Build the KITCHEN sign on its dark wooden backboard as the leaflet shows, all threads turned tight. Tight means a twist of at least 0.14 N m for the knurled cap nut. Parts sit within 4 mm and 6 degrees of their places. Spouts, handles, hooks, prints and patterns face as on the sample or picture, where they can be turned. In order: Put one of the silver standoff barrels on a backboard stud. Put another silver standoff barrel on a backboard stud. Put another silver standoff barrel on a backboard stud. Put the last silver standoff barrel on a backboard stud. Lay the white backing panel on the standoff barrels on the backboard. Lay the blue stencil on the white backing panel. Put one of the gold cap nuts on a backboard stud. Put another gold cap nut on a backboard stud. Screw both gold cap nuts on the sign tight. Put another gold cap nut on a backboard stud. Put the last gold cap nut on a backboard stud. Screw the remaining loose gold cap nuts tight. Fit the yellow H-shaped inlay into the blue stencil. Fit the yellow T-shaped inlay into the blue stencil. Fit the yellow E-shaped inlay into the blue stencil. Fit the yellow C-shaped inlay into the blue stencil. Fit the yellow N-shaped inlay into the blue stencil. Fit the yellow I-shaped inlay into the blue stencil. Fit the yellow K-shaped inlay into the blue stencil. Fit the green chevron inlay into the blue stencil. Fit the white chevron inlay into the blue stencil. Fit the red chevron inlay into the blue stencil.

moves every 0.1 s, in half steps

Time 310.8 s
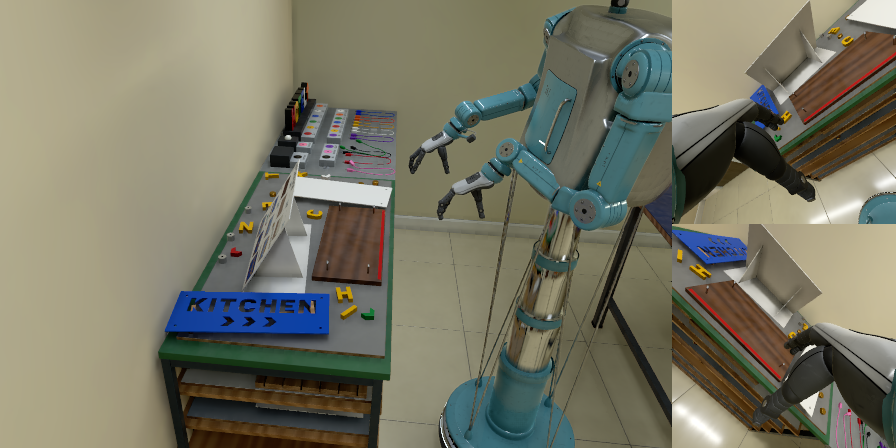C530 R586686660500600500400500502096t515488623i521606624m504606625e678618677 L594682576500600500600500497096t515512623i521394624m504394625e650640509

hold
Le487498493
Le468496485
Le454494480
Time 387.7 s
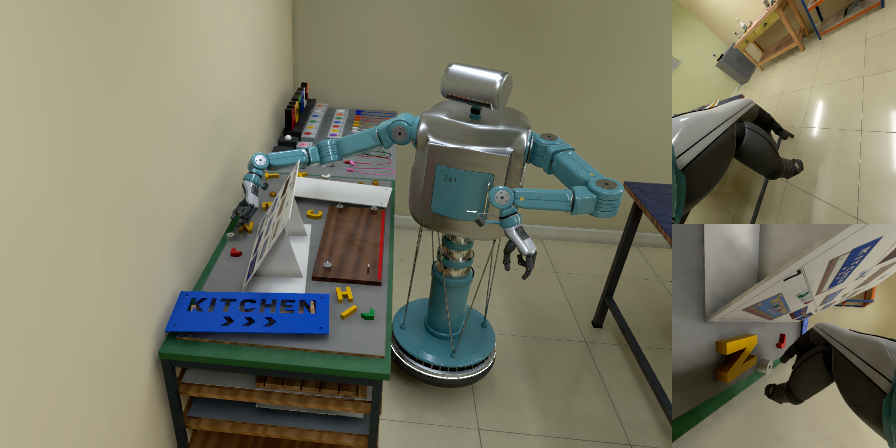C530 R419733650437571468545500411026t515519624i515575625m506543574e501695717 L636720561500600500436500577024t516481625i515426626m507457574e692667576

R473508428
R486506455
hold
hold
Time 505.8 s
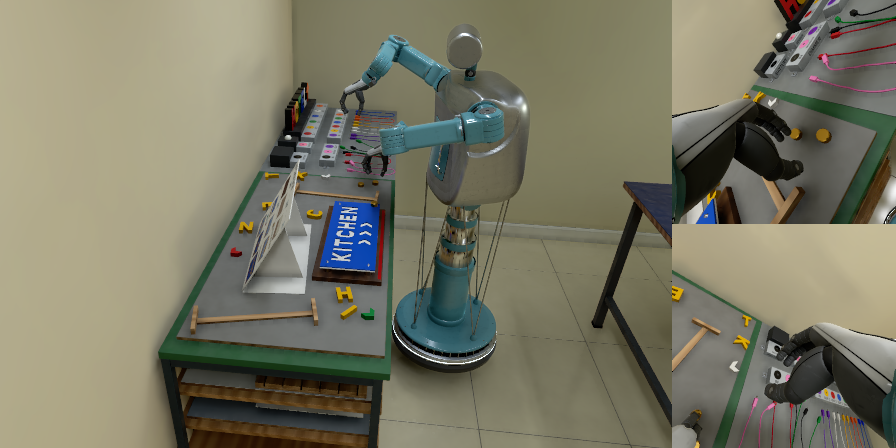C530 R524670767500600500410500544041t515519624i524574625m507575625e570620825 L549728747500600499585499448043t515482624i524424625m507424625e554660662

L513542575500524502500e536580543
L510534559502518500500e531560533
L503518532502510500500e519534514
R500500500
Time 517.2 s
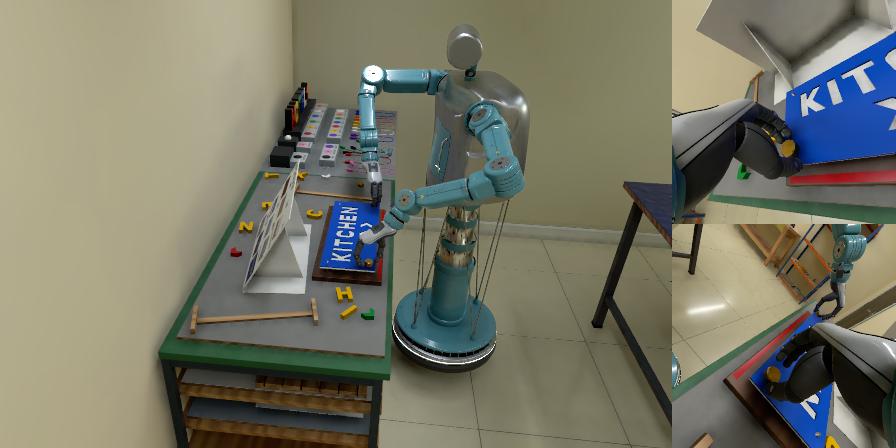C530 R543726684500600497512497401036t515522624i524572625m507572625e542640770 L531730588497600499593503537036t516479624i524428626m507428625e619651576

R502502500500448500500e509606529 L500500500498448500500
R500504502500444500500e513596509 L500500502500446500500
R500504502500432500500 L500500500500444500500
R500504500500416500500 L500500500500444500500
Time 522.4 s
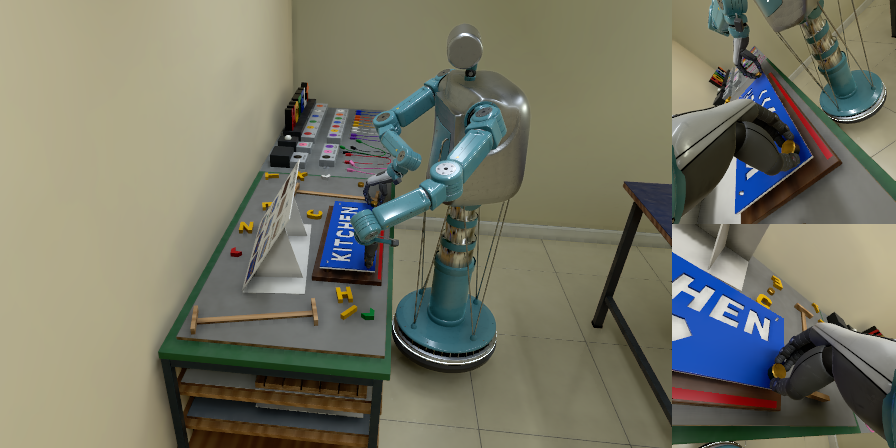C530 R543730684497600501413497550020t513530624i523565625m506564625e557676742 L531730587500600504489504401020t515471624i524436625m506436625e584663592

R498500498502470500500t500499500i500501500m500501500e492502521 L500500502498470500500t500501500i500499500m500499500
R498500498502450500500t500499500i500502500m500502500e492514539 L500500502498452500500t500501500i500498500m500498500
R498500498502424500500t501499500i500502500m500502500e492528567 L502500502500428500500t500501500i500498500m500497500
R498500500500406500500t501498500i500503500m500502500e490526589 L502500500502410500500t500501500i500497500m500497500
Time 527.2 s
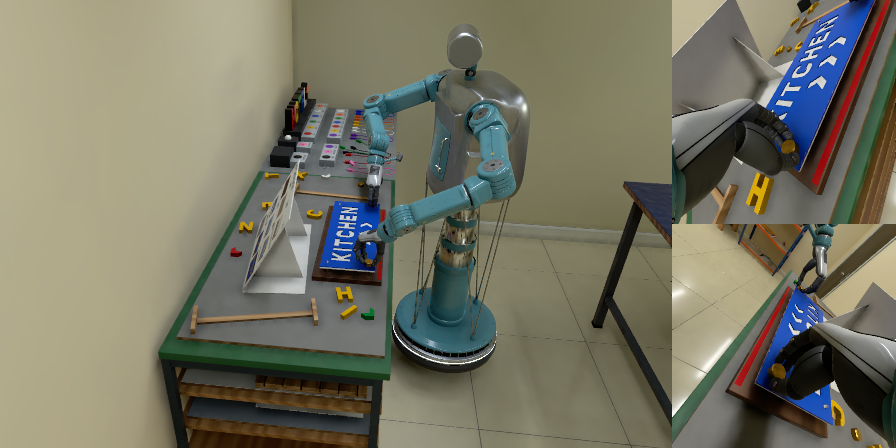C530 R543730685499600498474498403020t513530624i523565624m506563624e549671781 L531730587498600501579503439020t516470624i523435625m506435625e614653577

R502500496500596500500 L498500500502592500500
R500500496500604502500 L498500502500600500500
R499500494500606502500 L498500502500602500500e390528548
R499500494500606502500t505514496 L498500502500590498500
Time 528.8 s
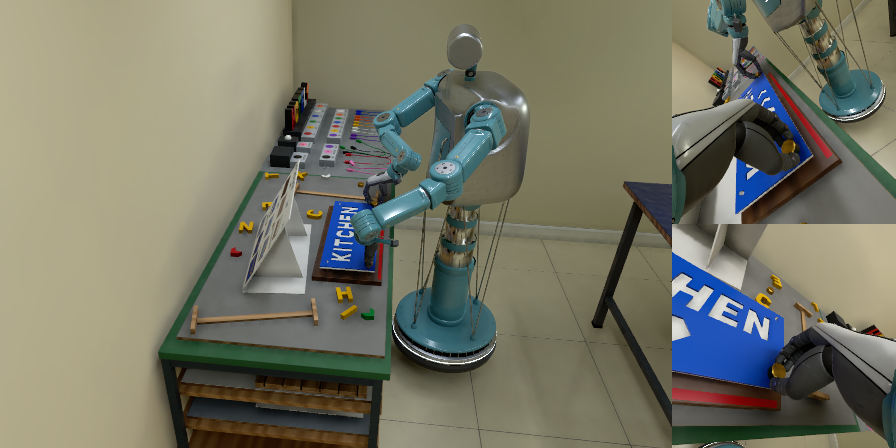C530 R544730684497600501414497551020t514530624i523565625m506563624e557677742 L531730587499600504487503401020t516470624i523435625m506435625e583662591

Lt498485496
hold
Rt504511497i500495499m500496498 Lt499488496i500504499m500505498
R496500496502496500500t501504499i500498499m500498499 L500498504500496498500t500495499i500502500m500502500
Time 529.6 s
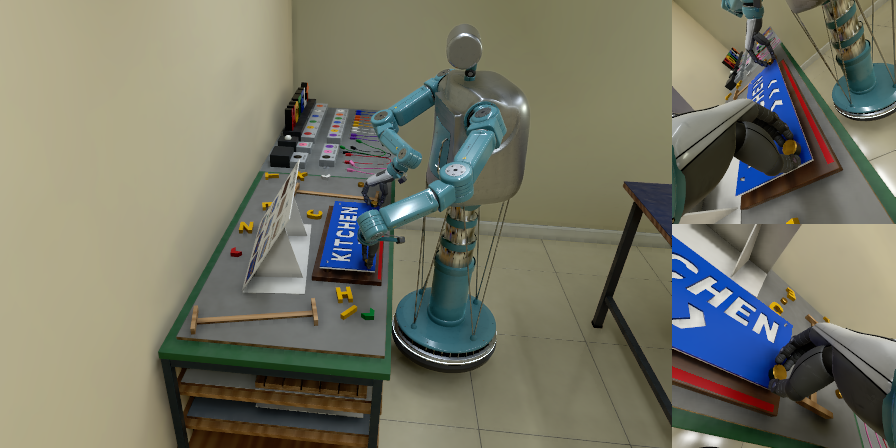C530 R543730684497600500404497528024t514527624i523567624m505566624e555676746 L530730587499600503512503401025t515473625i524434625m506434625e590662587

R498500500502408500500t501495500i500505500m500505500e490528587 L504500500500412500500t500505500i500494500m500495500
R498500502502398500500t501494500m501506500e485512598 L504500502502402500500t500506500m500495500
R498498502500398502500i500502501m501504501 L502500502502402500500t500504500i500497500
R498498502500408500500 L502500502500412500500
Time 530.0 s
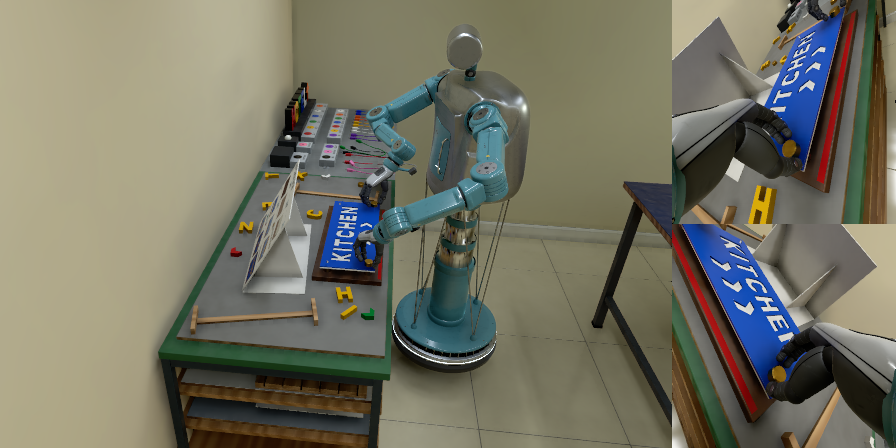C530 R543730684497600499409496458035t515522624i523572625m506572625e552679765 L531730587498600502572503431035t515478625i524428625m506428625e610656578

R500500502500420500500 L504502500500424500500
R500502502500430500500e481458552 L502502500500432500500
R498500500500438500500 L502500500500440502500
R496500500500444498500 L500498502500446502500
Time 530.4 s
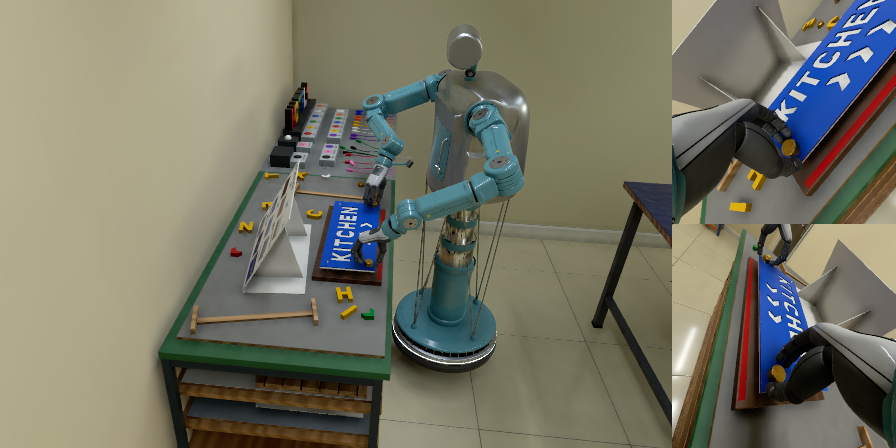C530 R543729684497600498440497420035t515521624i523571626m506572625e548671776 L531730587497600500596503471035t515478625i524428625m506428625e618650576

R498500500500448498500 L500500502502450500500
R500500500500450498500 L498500500502450500500
R500500500500448498500 L500500500500448500500
R500502500500444500500e483438492 L500500500500446500500
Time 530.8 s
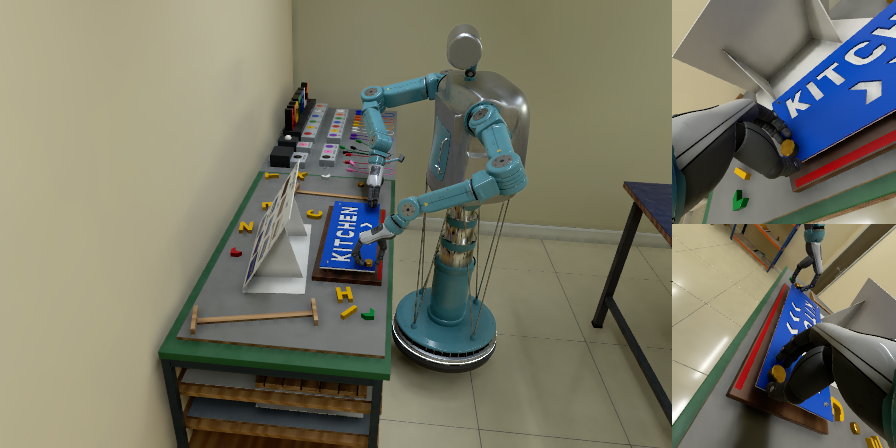C530 R543730684499600497474497403035t515521624i523571626m506572625e546663779 L532730588498600500600503507035t515478625i524428625m506428625e620649575

R498500500500442500500 L498500498500444502500
R498498500500442500500 L498500498500444502500
R496498498500446500500e497490484 L498500500498444502500
R498500498500446500500e508544497 L498498500498446500500
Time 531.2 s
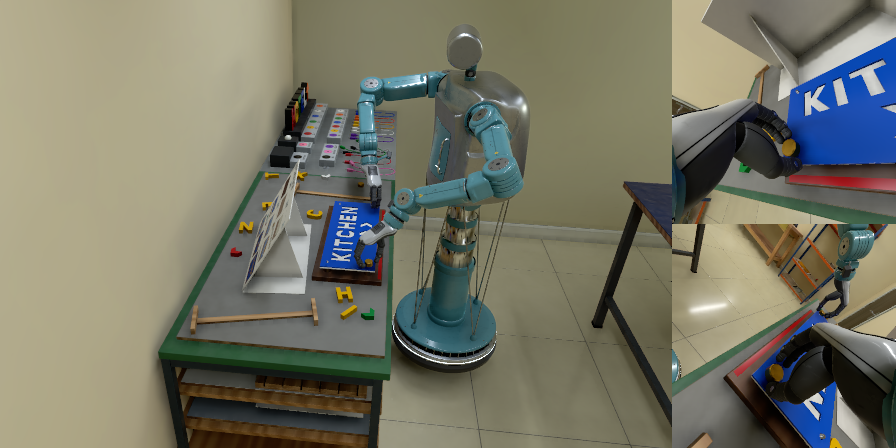C530 R542730684500600497514497401035t515521624i523571626m506572625e543652774 L531730587497600498589504545035t515478625i524428625m506428625e618652576

R502502502500446498500i501501500e514570499 L498498502500448500500
R502500502500438500500e516572482 L500498500500448500500
R502500500500418500500 L500502500500448500500e465518509
R500500498500402500500m500501500 L500502500500454500500
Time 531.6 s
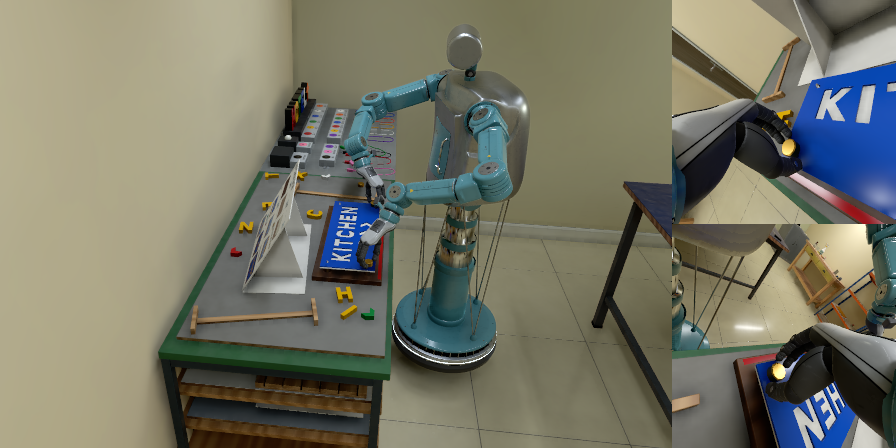C530 R543730684502600498561497421036t515521624i524572626m506572625e546666770 L531730588497600497566504575035t515478625i524428625m506428625e612656577

R500500498500396500500 L500500500500474500500
R502500500500402500500
R502498500500418500500
R500500500500442502500 L500500500
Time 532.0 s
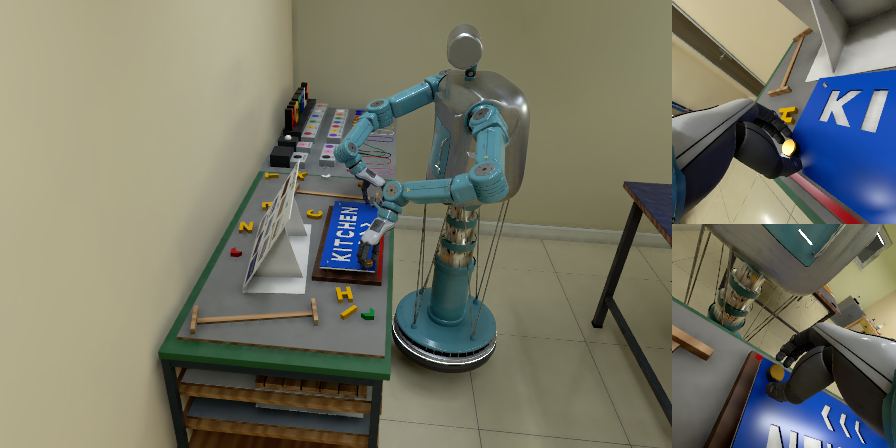C530 R543729684504600498596495473036t515521624i524572626m506572625e550666748 L531730588498600497561504579035t515478625i524428625m506428625e609657578

R500500500502470502500
hold
hold
R498502500500506502500t500501501i500498500m500498500 L500500500500504500500t500497500m500502500
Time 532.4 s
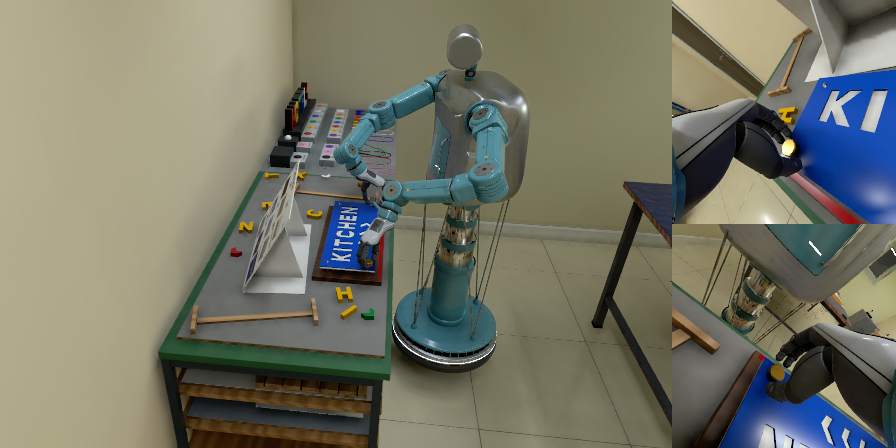C530 R543729684504600499598496480036t515521624i524572626m506572625e551665743 L531730588498600497561504579035t515478625i524428625m506428625e609657578

R498502500500512502500t500506501i500492500m500492500 L500500498500512500500t500493500i500506501m500507500
R498500500500530502500t500511500i500488500m500488500 L502500500500530500500i500511501m500511500
R500500500500550500500t500504499i499498499m500498499 L500500500500548500500t500494500i500510500m500505500
R498502502500576500500t501508498i499496499m500497499 L502500500500572500500t500495500m500502500
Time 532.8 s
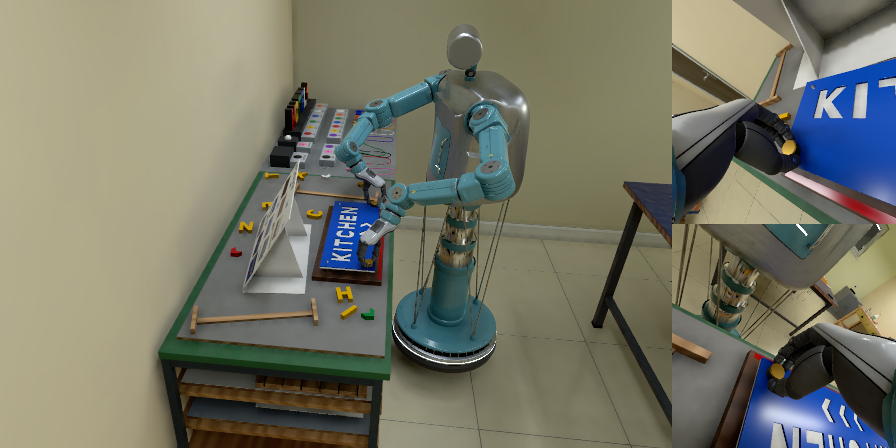C530 R543730684502600499589497455023t515527624i524566625m507565625e549667751 L531730587497600498580504560022t515473625i524436626m506435626e613654577

R498502502500592500500t501512497i498494498m500496498e484510608 L502502500500588498500t500496499i499503499m500502499
R500498502498584500500t501514496i499492498m499494498 L502500500500580500500t501490497i499505498m500505498
R502498500498568500500i499492498 L502500500502566500500t501485495i498509497m500509496
R502500500500560500500t502514496i499491497m500493497 L502500500502558500500
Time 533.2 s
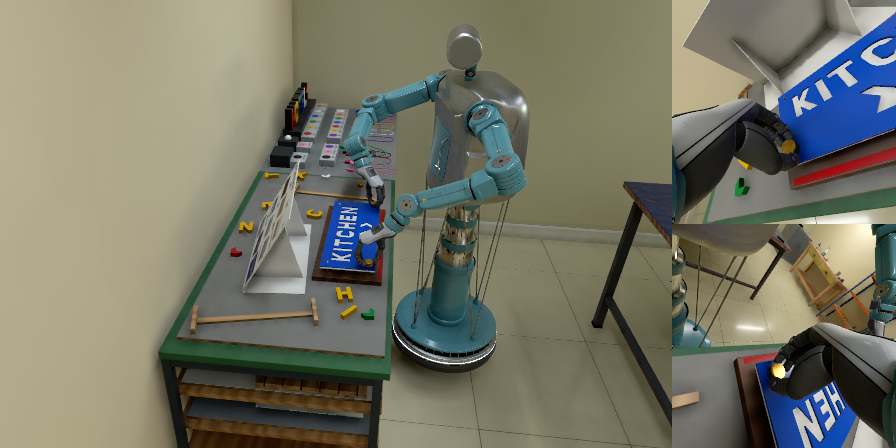C530 R543730684501600498551498414020t515529624i524565625m506563624e547668770 L531730587497600499599503510019t515470624i524436626m506435625e620649575

R500498500500558498500i499491498m500494498e496484541 L500500500502554500500
R500498500498554498500 L500500500500552500500i499509497
R502500500498552500500 L500500500500550500500
R502500500500550500500e504510524 L502500500500550500500
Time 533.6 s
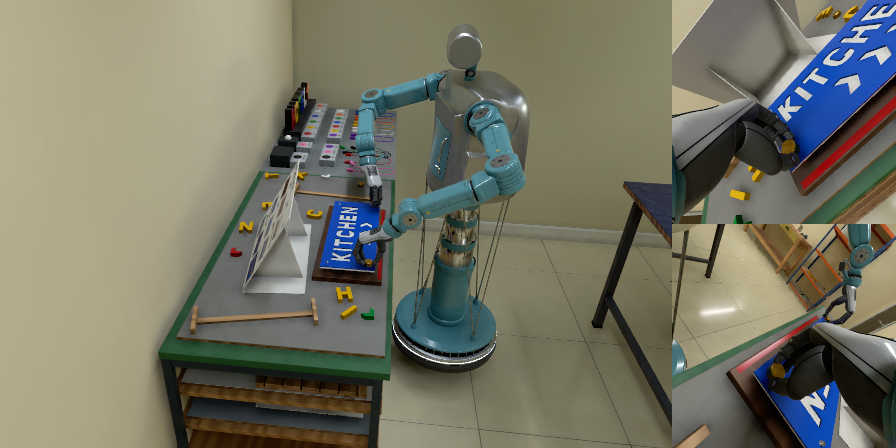C530 R543730684500600497514497401019t514529624i525564625m506562624e546665777 L531730587497600501597503474019t515470624i524436625m506436625e619649576

R502500498500554498500e514532521 L502500500500554500500
R502500498500566498500 L500498500500562500500
R502500498500574500500 L500498500500570502500
R502500498500584500500 L500498500502582502500
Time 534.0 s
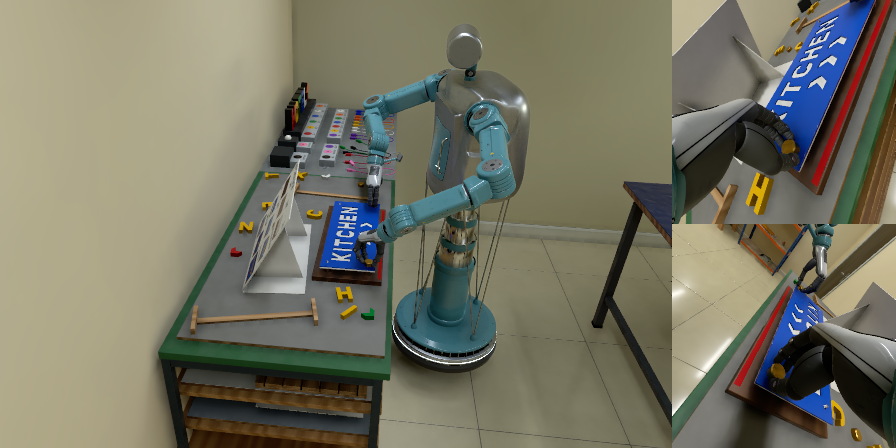C530 R543730684499600498467498405019t514529624i524563625m506562624e549672781 L531730587498600502575503434019t515470624i525436625m506436625e614653577

R502500498500596500500 L500500500500592500500
R502500496500606500500 L500500500500600500500e409534537
R500500496500608502500 L500498500500602500500
R500500496500606502500 L500498500500590500500t503486496
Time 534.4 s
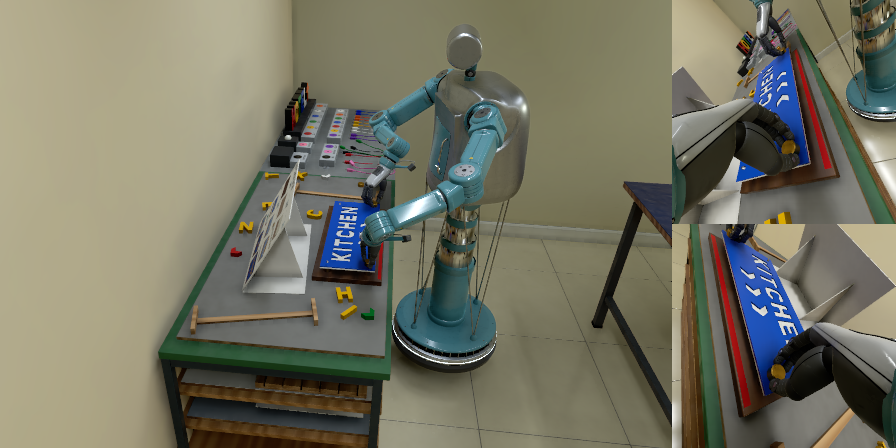C530 R543730684498600498412497452019t513528624i524562625m506562624e556686772 L531730587499600504514504401019t515471624i524437625m506436625e596661584

R500500496500606500500e539540402 L500500502498572500500
R502500496500608500500t506516496i499495499m500497499e529514397 L500498502498546498500
R502500496502606500500e514486394
R502500496502594500500e483440405 L502500500500506498500t502484495i498506498m500506498
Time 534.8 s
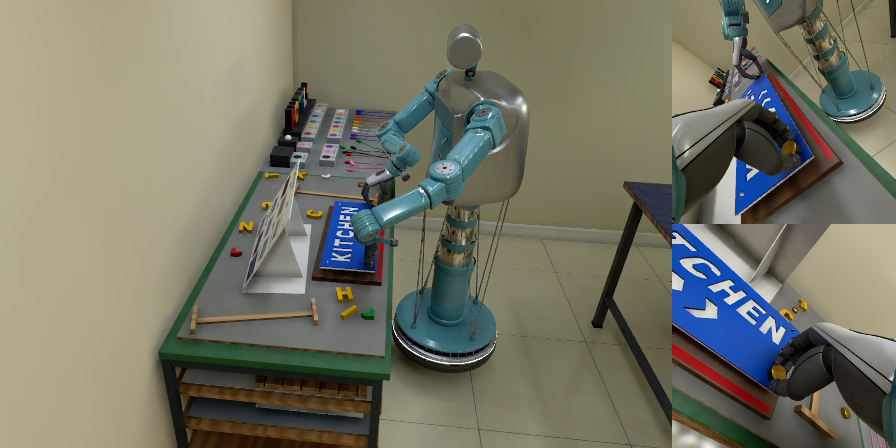C530 R543730684498600500403498525019t512529624i524563626m506563625e562689753 L531730588500600504487504401019t516472624i524438625m506437625e583663592

R500500496502576500500e467412423
R498500498502550500500t507515496i498494498m500494498e475430446
hold
R498500498502506500500
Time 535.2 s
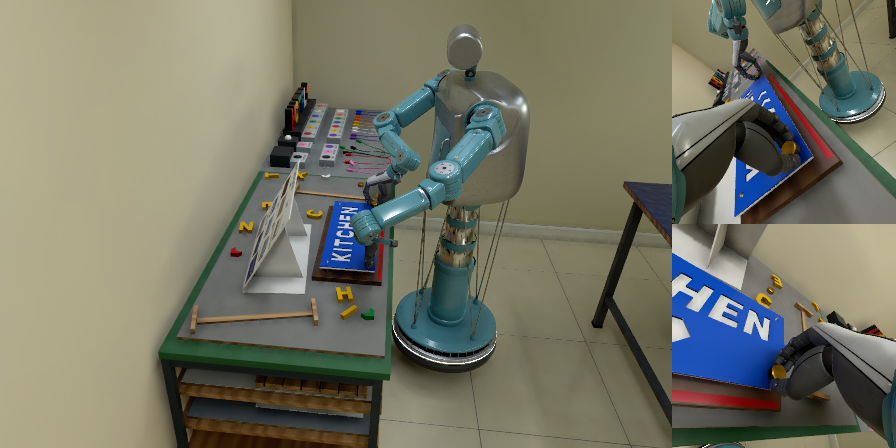C530 R543730684497600501414497552020t513529624i523563626m506563625e557677742 L531730588500600504487504401020t516472624i523438625m506437625e583663592

hold
hold
R498500498500496500500t505511497i500495498m500496498 L500498500498494500500t501488497i500504499m500504498
R498500498500488500500t501503500i500499500m500499500 L500498500498488498500t500497500i500501500m500501500
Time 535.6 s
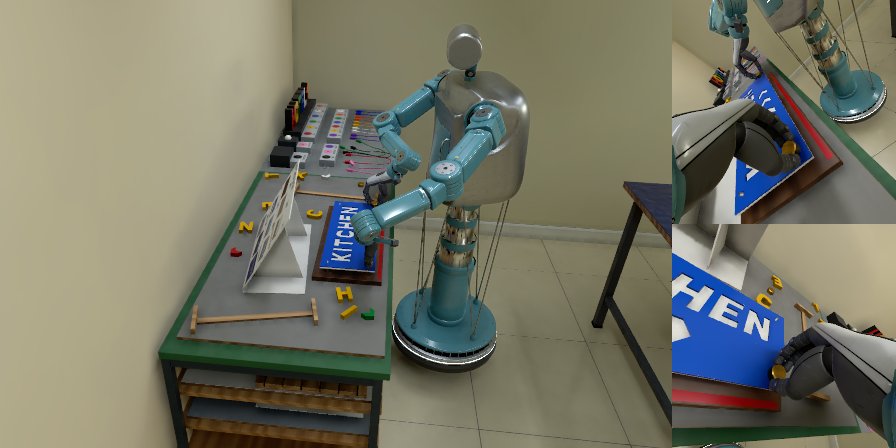C530 R543730684497600501413497550020t513528624i524563625m506563625e557677742 L531730588500600504489504401020t516472624i524437625m506437625e584663591

R498500498502470498500t500499500i500501500m500501500 L502500498498470498500t500501500i500499500m500499500
R498500498502450498500t500499500i500502500m500502500e486502540 L502500498500450500500t500501500i499499500m500499500
R500500498502424498500t501498500i500502500m500502500e490524567 L502500498500428500500t501501500i500498500m500498500
R500500502502406500500i500503500m500502500e490528589 L502500498500410500500t501502500i500498500m500498500
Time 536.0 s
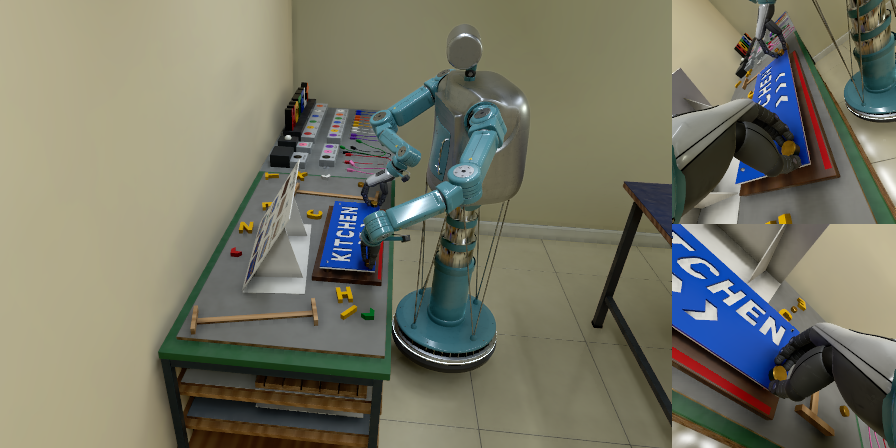C530 R543730684498600500400498510025t513526624i524566626m506566625e555678750 L531730587499600503529503404024t515474625i523435625m506435625e595661584

R500500504500398500500t501495500i500507500m500506500e485510600 L502500500498400500500t500506500i500493500m500493500
R500500502500398500500t501492500i500509500m501509500 L502498500500400500500t500504500m500492500
R498500502500408500500t502493500i500507500 L502498500500412502500i500495500m500494500
R498502502500422500500t502497500e478460564 L502500500500424502500m500498500
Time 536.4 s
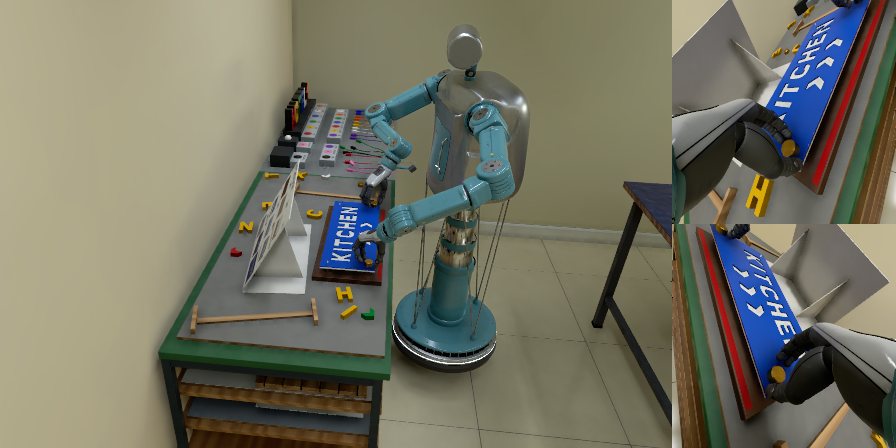C530 R543730684497600499414497450039t514519624i524574626m506573625e551677769 L531730587498600502578503437035t516478625i523429625m507427625e613654577

R500502502500430498500 L500500500500432500500
R498500502500440498500 L500500500500440500500m500501500
R498500500500446498500 L500500502500448502500
R498500500500450500500 L500500502500452502500
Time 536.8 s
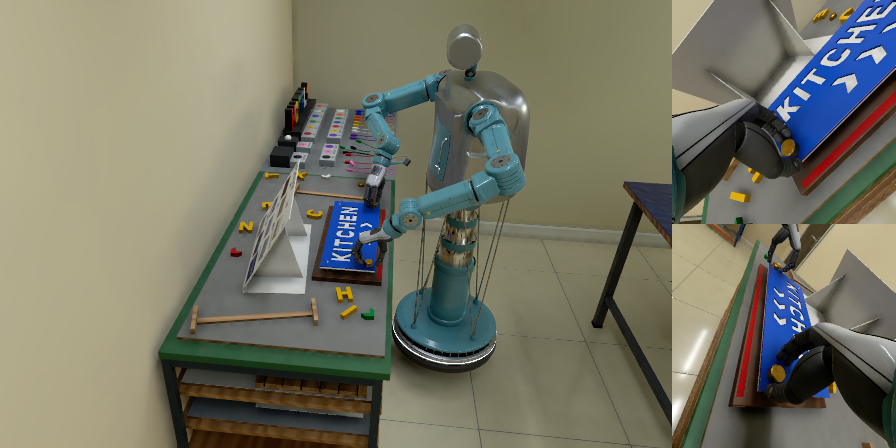C530 R543730684498600498449497414041t515519624i523575626m506575625e548669777 L531730587497600500598503480036t516479625i524428625m507428625e619650575

R500500500500450500500e487456509 L500500500500452500500
R500502500500448498500 L500500500500448500500
R500500500500444498500 L500500500500444500500
R500500500500440500500 L498500500500442502500
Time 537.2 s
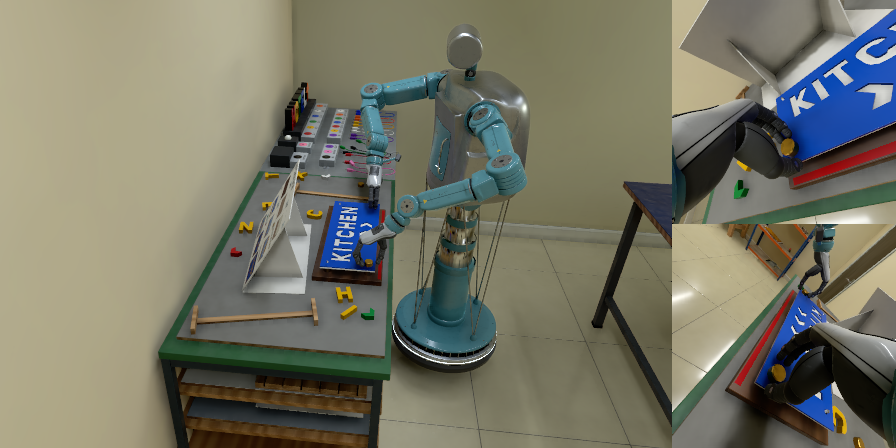C530 R543730684500600497485497401041t515519624i523575626m506575625e545659778 L532730588498600499598503517036t516479625i524428625m507428625e620649575

R498500500500442500500 L496498498500442502500
R496500498500444500500e497492484 L498498498500444502500
R500498498500444500500e508542495 L498498500500446500500e474512504
R504500500500444498500e514568495 L500500502500448500500
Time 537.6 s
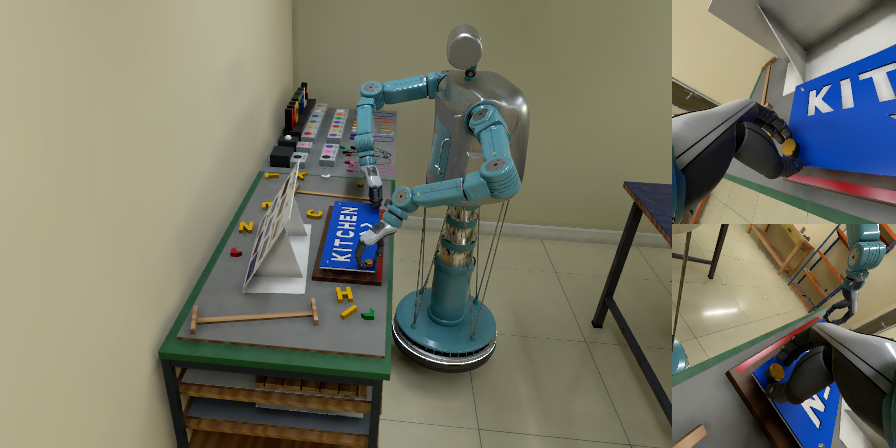C530 R542730684500600498525498403041t515519624i523575626m507575625e544657774 L531730587497600498584503554036t516479625i524428625m507428625e616652576

R500500502500434500500e518570476 L500498500500446500500
R500502500500414500500 L500502500500446500500
R502500500500400500500 L498500500500458500500
R502500498500394500500 L500502500500478498500
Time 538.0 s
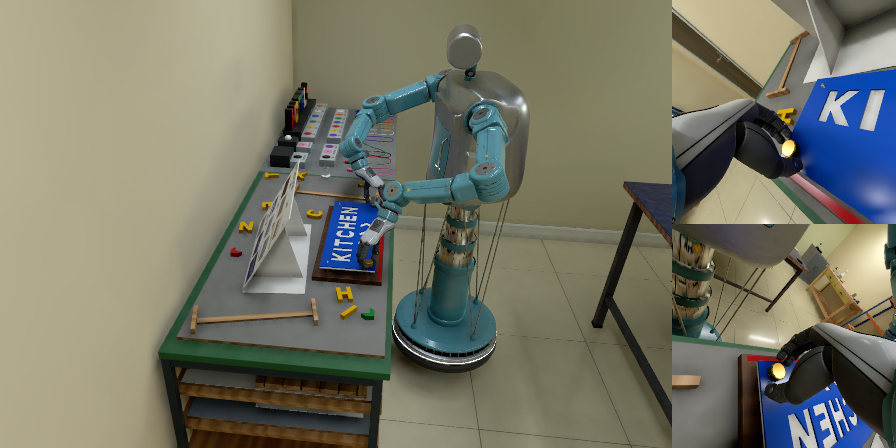C530 R543730684502600498577497436041t515519624i523575626m507575625e547667764 L531730588498600497562503579036t516479625i524428625m507428625e610656578

R502498498500404500500
R502498500500422500500
R500500500500448502500
hold
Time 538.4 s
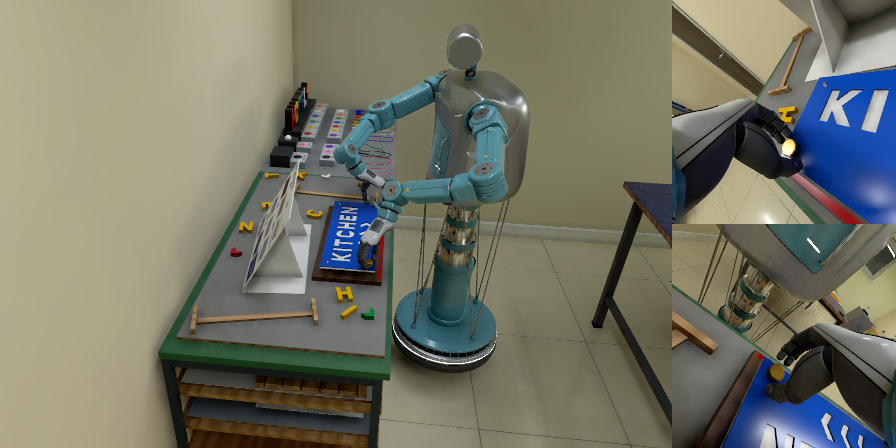C530 R543730684504600498598496480041t515519624i523575626m507575625e551666745 L531730587498600497561503579036t516479625i524428625m507428625e609656578

R498500500502494502500
R498500502
hold
Rt500504500i500497500m500498500 Lt499497500i500503500m500503500
R500502500500504502500t500509500i500491500m500492500 L500500500500506502500t499491500i500508500m500509500
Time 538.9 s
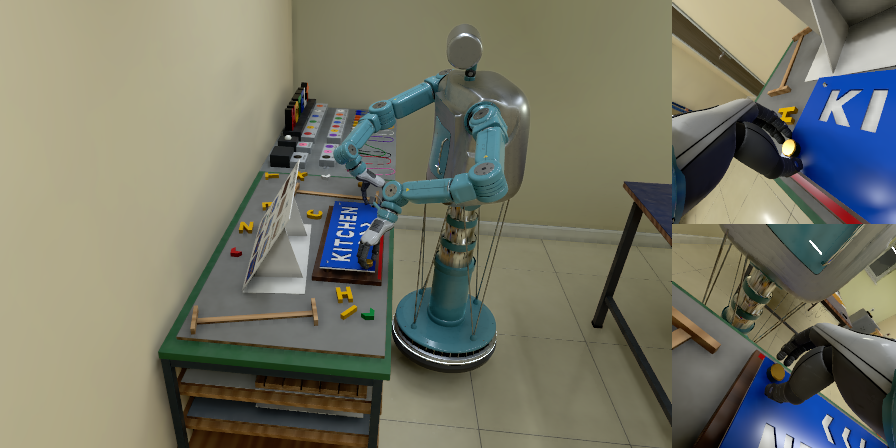C530 R543730684503600499598497480040t515519624i523574626m506574625e552666743 L531730588498600497561503579034t516478625i524429625m506429625e609656578

R500502500500512502500t500513500i500487500m500489500 L500500500500512502500t500498500i500501500m500501500
R500500500500530500500t500511500i500489500m500488500e486500540 L500500500500528500500t501493499i500503500m500503499
R500500500500550500500t500503499i500498499m500499499 L500500500500548500500t500496500i500504500m500504500
R498500500500576500500t501508497i499497498m500500499 L502502500500572500500m500505500
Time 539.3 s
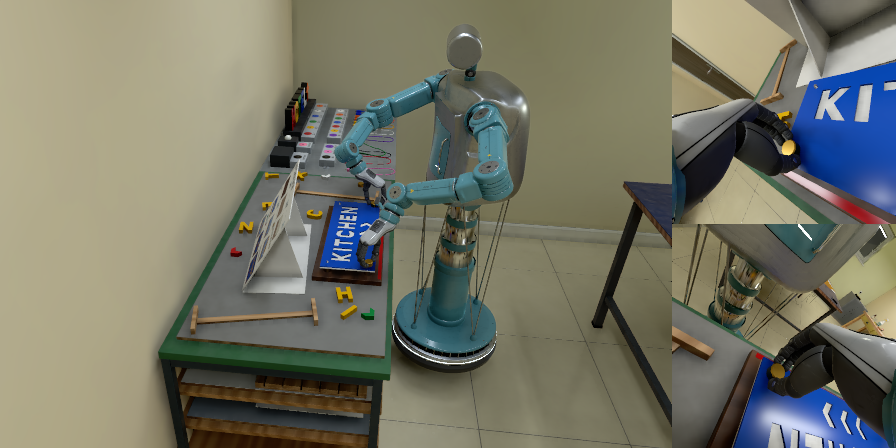C530 R543730684502600499592498461022t515528625i524565626m507564625e549666751 L531730588497600498576503565023t516472624i524434626m507434625e613654577

R498500500498592500500t502514495i499494497m500497497e482506608 L502502500500588500500t500501500i500505500m500505500
R500498500498584498500i499493498 L502502500500580500500t500495498i500502499m500502499
R502498500498568498500t502513497i499491498m499495499 L502500500500566500500t501489496i499505498m500504497
R502498498500558500500 L502502500502556500500t501483495i499506497m499507496
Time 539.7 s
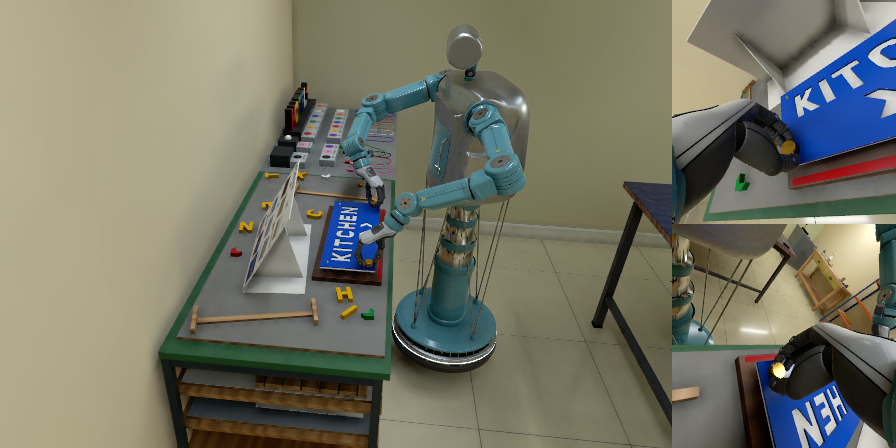C530 R542730684501600498555498417020t515530624i524565625m506564624e546667770 L531730588497600499599503516021t516471624i524436625m507435625e620649575

R502498498500556500500e494480539 L502500498502554500500t501485496i499507498
R502500498500554500500t502514496m500497499 L500500498500552500500
R502500498498550498500 L500500498500548500500
R502500498498548498500e502500522 L500500498500548500500
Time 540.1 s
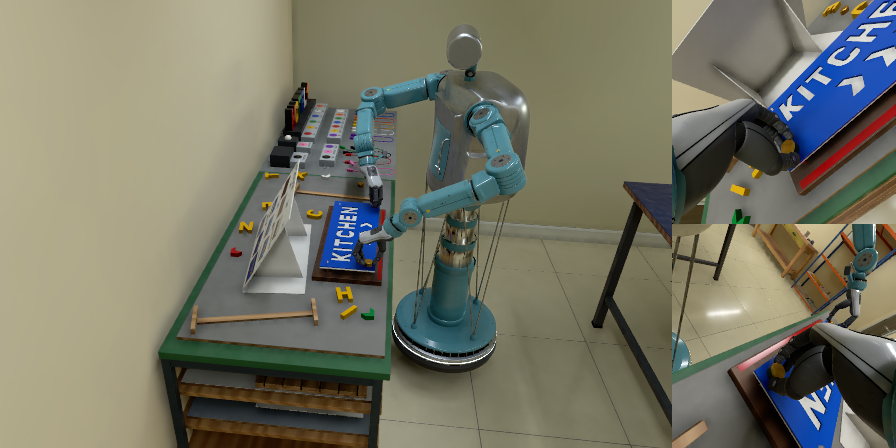C530 R543730684500600498520498402020t515529624i524564625m506563624e545662776 L531730587497600501598503479019t516470624i524436625m506435625e619649575

R502500498500552498500e512530523 L500500498500550500500
R504500498500562500500e528568523 L500500500500560502500
R502500498500572500500e536580515 L498500500500570502500
R500500496500584500500 L498500500500580500500
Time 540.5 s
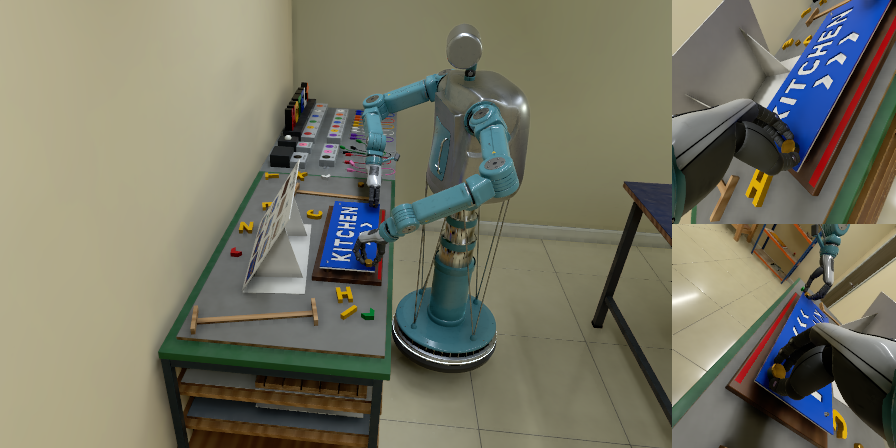C530 R543730684499600498477498403020t513529624i524564625m506563624e550673781 L531730587497600502581503441019t516470624i524436625m506435625e614653577

R500500496500596500500 L498500500500590500500
R500500496500604500500t505515496 L498500500500598500500
R500500496500606502500 L498500502500602500500e392532546
R500500496500606502500e528542415 L498500502500594498500
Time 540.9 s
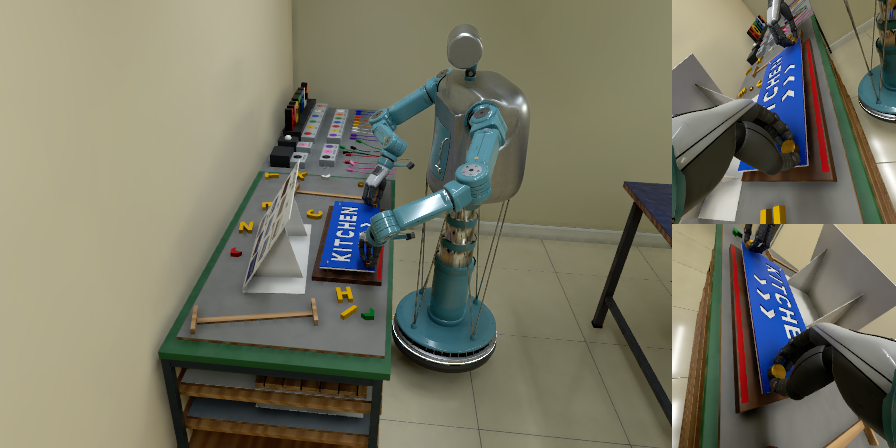C530 R543730684498600499420498441020t513529624i524564625m506563624e557686773 L531730587498600503527504404019t516470624i524436625m506435625e597660583

R498500496500608500500 L498500502500578498500
R500500496500608500500e525516397 L500500502500554498500t499486496
R500500496502606500500e518494394 L500498502500526498500
R499500494502596500500e491450402
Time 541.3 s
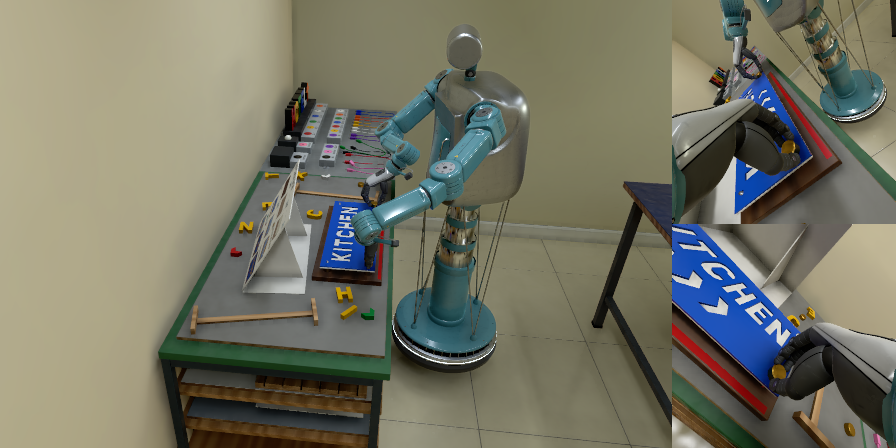C530 R543730684498600499401498512020t513529624i524563625m506563624e562690754 L531730587500600504487504401020t516471624i524436625m506436624e583662591

R500500496502580500500t506516495e470416418
R498500498502556502500e472424440
R498498498502528500500
R498498498502510500500t507514496m500495498
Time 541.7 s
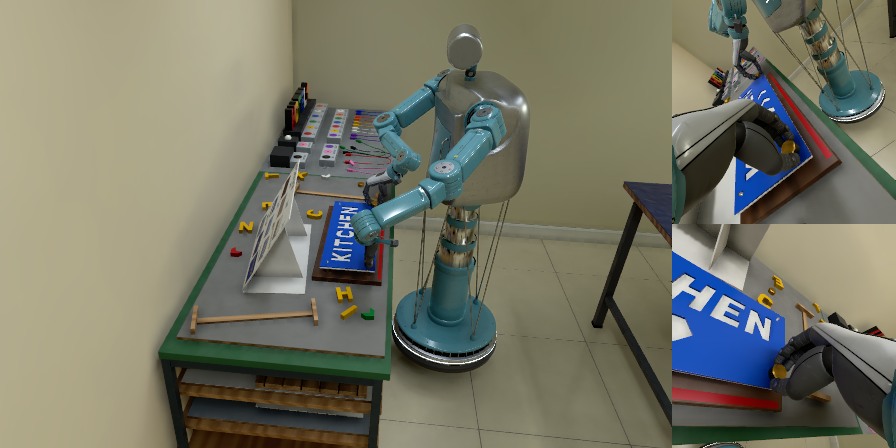C530 R543730684497600501414497551020t513530624i524564625m506564624e557678742 L531730587500600504487504401020t516471624i524436625m506436624e583662592

hold
hold
R498500498500496498500t504508498i499496499m500497499 L500500502500496500500t500492498i499504499m500503499
R498500500500488498500t500501500i500499500m500499500 L500500502500488500500t500499500i500501500m500501500
